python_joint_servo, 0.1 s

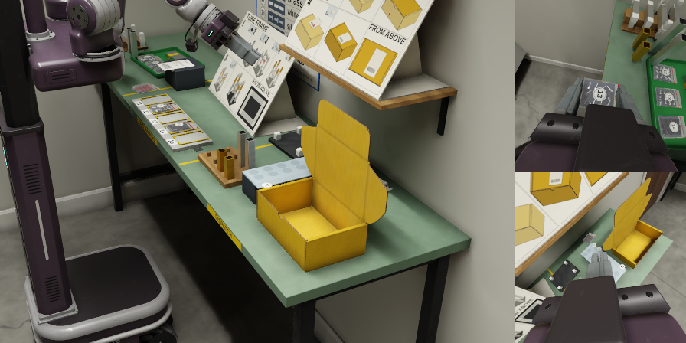R joints 53 -16 47 112 -35 -19 26, 354 -508 1154, 62 -51 -60, -64 -77 0, 4. L joints 31 24 70 102 52 -57 17, 200 445 895, -5 74 -67, 100 6 -1, 62. Torso joints 793. Base. Camera -264 -1850 1658, 37 79 -48, 91 -42 0
right.servo_j([0.926, -0.271, 0.826, 1.952, -0.618, -0.334, 0.452])
right.gripper.move(0.004)
left.servo_j([0.538, 0.423, 1.228, 1.786, 0.909, -0.999, 0.303])
left.gripper.move(0.062)
torso.move(0.793)
base.move(0.000, 0.000, 0.000)

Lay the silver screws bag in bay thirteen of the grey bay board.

right.servo_j([0.926, -0.269, 0.825, 1.951, -0.620, -0.334, 0.454])
right.gripper.move(0.007)
left.servo_j([0.536, 0.423, 1.228, 1.786, 0.911, -0.999, 0.303])
left.gripper.move(0.058)
base.move(0.003, -0.049, -0.006)
